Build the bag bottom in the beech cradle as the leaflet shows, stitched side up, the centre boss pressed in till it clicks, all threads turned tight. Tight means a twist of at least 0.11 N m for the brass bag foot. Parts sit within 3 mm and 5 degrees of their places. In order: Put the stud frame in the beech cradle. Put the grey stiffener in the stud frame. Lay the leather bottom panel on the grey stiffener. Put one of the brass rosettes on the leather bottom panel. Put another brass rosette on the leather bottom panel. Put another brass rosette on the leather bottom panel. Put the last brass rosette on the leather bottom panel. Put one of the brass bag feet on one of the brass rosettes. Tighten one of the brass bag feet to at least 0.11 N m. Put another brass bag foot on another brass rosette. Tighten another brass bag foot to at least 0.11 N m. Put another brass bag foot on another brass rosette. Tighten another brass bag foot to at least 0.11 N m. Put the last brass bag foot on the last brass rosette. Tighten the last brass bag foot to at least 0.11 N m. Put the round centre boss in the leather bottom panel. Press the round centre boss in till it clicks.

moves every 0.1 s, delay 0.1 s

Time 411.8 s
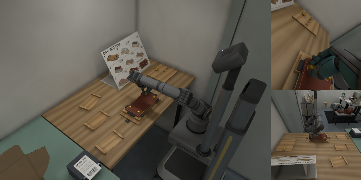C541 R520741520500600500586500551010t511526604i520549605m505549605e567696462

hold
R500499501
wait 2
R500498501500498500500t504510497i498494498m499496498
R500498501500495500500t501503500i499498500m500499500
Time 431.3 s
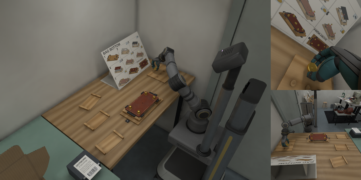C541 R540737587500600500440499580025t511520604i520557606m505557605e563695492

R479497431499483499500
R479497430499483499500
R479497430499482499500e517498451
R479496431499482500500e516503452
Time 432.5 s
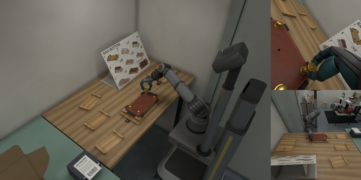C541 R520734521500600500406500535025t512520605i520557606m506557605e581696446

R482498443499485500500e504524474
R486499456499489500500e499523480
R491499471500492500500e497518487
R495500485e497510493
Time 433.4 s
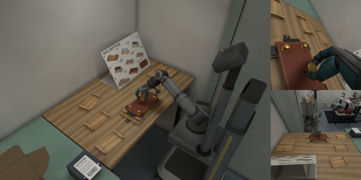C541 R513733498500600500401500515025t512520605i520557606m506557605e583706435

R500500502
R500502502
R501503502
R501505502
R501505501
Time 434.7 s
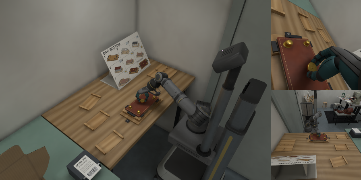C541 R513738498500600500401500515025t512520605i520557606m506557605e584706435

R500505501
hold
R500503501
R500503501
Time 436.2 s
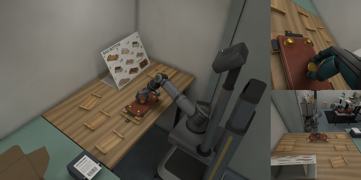C541 R513740498500600500401500515025t512520605i520557606m506557605e583707434

hold
hold
hold
hold
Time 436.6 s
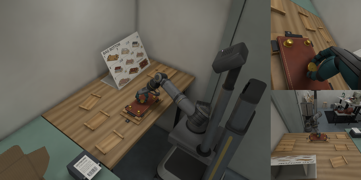C541 R513739498501600500401501515025t512520605i520557606m506557605e583707435

hold
hold
R500499502
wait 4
R501501501500500501500
R501502501
R500503500
R500503500
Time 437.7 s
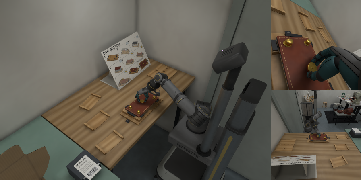C541 R513739499500600500401500515025t512520605i520557606m506557605e583707435

R500503500
R500502501
R500503501
R500500501
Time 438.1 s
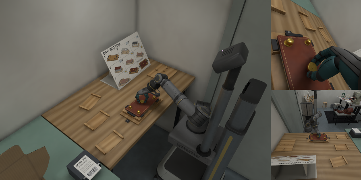C541 R513740498500600500401500515025t512520605i520557606m506557605e583707434

R500499501
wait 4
R500499501
R501497501
R502497501
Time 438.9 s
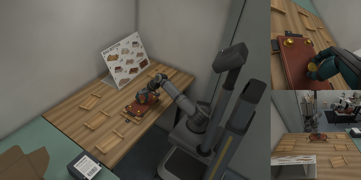C541 R513740498500600500401500515025t512520605i520557606m506557605e583707435

R503497501
hold
hold
hold
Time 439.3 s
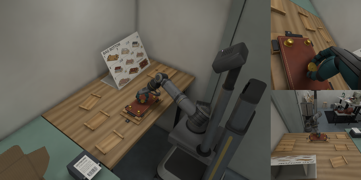C541 R514739498500600500401500515025t512520605i520557606m506557605e584706434

hold
R500501501
hold
R500502500
R500502500
R500503501
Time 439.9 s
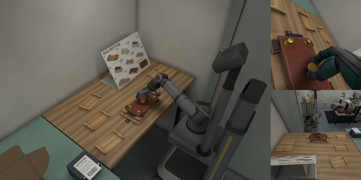C541 R514739498500600500401500515025t512520605i520557606m506557605e584706434

R500503501
R500503501
R500503501
hold
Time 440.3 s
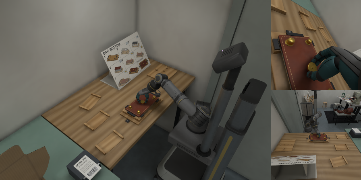C541 R514741498500600500401500515025t512520605i520557606m506557605e584707434

hold
hold
hold
Rt500504499i500498499m500499500
Rt499500500i500499500m500499500
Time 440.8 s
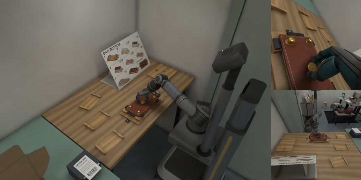C541 R514741498500600500401500515025t512520605i520557606m506557605e584707434

Rt500499500i500501500m500501500
Rt500498500i500502500m500502500
Rt500498500i500503500m500503500
Rt500497500i500503500m500503500
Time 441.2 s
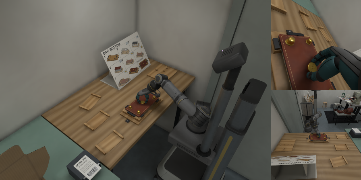C541 R514741498500600500401500515028t512518605i520558606m506559605e584707434

Ri500504500m500503500
hold
Rt501500500
hold
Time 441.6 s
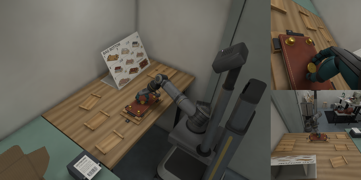C541 R514741498500600500401500515034t512516605i520562606m506562605e584707434

R501498501
R501495501
R501491501
R501489502
R501491502
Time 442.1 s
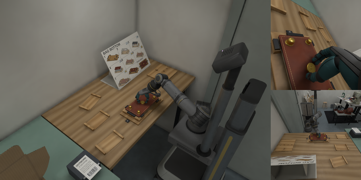C541 R514740498500600500401500515034t513516605i520563606m506562605e584706434

R501494502
R501497501
hold
hold
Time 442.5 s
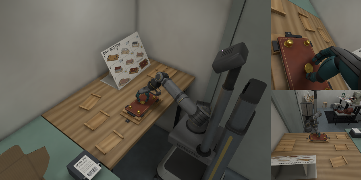C541 R514738498500600500401500515034t513516605i520563606m506562605e584706435

hold
Rt500505500i500496500m499497500
Rt500507500i500494500m499494500
Ri500494500
Rt500506500i500494500m500494500
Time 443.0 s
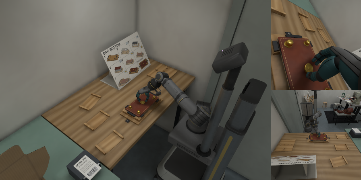C541 R514738498500600500401500515028t513519605i520560606m505560606e585706435

Rt500505500i500494500m500494500
Rt500505500i500494500m500494500
Rt500506500i500494500m500494500
Rt500506500i500494500m500495500
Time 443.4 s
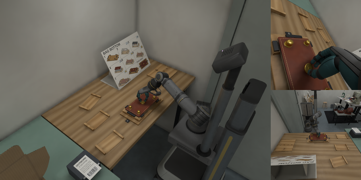C541 R514738498500600500401500515014t513526605i520553606m505552606e585706435

Rt500505499i499497499m500497499
Rt500502500i500498500m500498500
Rt500501500i500499500m500499500
hold
R500500501
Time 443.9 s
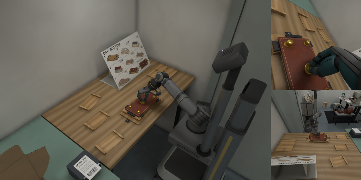C541 R514738498500600500401500515003t513532605i520547606m505547606e585706435

R500502501
R500504501
R500505501
R500505501e498504498
R500504501
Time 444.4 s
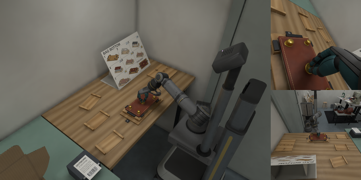C541 R514739498500600500401500515003t513532605i520547606m505547605e585706435

R500504501
R500503501
R500504501
R500505501
R500506501
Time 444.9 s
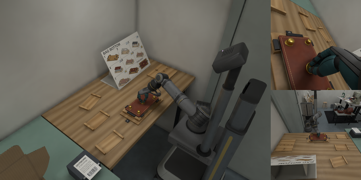C541 R514739498500600500401500515003t513532605i520547606m505547605e584707434

R500507501
hold
R500508501t500500499m501500500
R500509501
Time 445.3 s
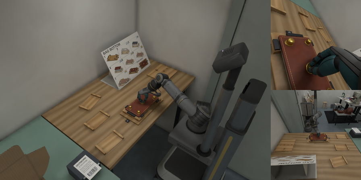C541 R514740498499600500401499515003t513532605i520546605m505547605e584707434

R500509501
R500510501i500501500
R500511501m499501500
R500512501
R500513501t500499500m499500500
Rt500503499i499498499m500498499
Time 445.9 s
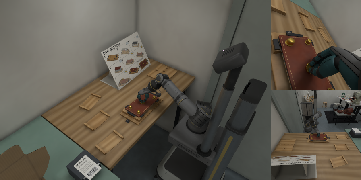C541 R514740498499600500401499515003t513531604i520546605m505547605e584706434

R499500501500500499500t501507498i499496499m500496499
R500500501t501510497i499495498m500495498
hold
Rt501505499
hold
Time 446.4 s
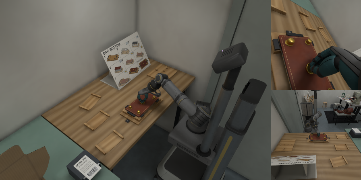C541 R514740498500600500401500515000t513537602i519544604m505543604e585706434

R500500502
R500498502t500490502i501508502m500509502
R500492502t499484502i502514502m500515502
R501482501t499479501i501518501m500519501
R501469501t500479500i500519500m500519500e498494505
R501459501t500483500i499516500m500516500e497492508
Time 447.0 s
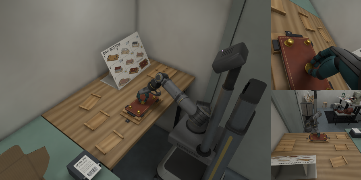C541 R514738498500600500401500515020t513524604i521556606m505556605e585706435

R500453502e495490511
R500455501500499499500e496489512
R500463502
R500474501
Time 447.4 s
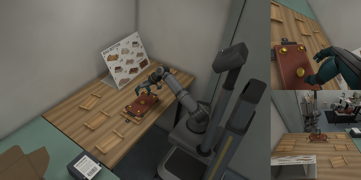C541 R514726498500600500401500515051t512508604i520571606m505571605e584703438

R500486502500500500500
R500494501
hold
hold
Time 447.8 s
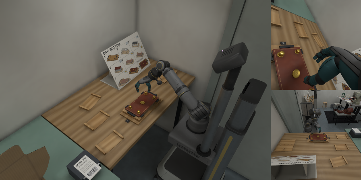C541 R514717498501600500401501515053t512507604i520572606m505572605e583701440

hold
hold
hold
hold
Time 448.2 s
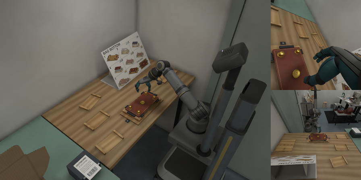C541 R514717498500600500401500515053t512507604i520572606m505572605e583701440

hold
hold
hold
hold
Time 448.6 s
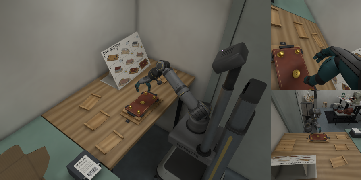C541 R514717498500600500401500515053t512507604i520572606m505572605e583701440

done
